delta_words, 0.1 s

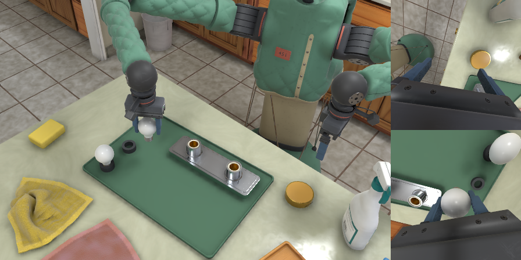R -149 877 873, 0 100 0, -99 0 13, 58. L 391 851 788, 0 100 0, -61 0 -79, 110. Camera 1004, 0 71 70, 100 0 0

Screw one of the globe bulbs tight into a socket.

R right 51 up 1 near 19 ccw 5 close 18 L right 0 tipaway 0
